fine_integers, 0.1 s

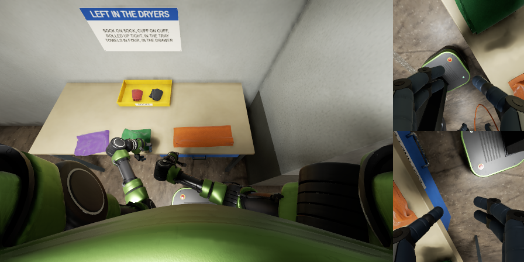R 313 133 903, 6 -2 -100, -96 27 -6, 46, tips 0 -32 145, 12 31 146, -12 31 146. L 373 315 916, -8 -13 -99, 78 -62 2, 42, tips 0 30 146, 12 -29 146, -12 -29 146. Base. Head 0 63. Camera 95 2 1784, 45 0 -89, 0 -100 0
31339,13334,90272,-18807,24691,-772,4551,0,-3169,14520,1151,3101,14648,-1151,3084,14641,37340,31468,91644,27532,13247,-1919,4180,0,2998,14554,1152,-2877,14631,-1151,-2906,14634,0,0,0,2,10996

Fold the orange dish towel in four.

31321,13236,90282,-18805,24694,-764,4585,0,-3190,14521,1152,3124,14647,-1152,3106,14641,37335,31369,91678,27535,13242,-1917,4189,0,3027,14499,1151,-2885,14637,-1151,-2910,14607,0,375,-87,13,10991
